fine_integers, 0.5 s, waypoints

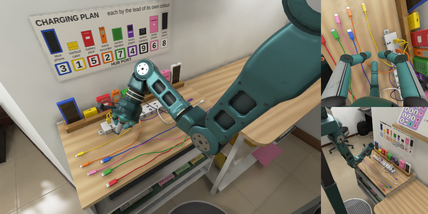R 450 167 105, 33 26 -91, 69 -72 5, 21, tips 0 -19 153, 16 9 152, -16 9 152. Base. Camera 10 283 592, 61 -42 -67, -55 -83 1
44970,16678,10471,-27396,-11128,-6283,2107,0,-1905,15264,1628,940,15243,-1616,933,15232,0,0,0

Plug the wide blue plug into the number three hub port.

42101,19013,8682,-26116,-4883,-2866,2089,0,-1889,15259,1649,989,15237,-1657,983,15218,4,1,-1
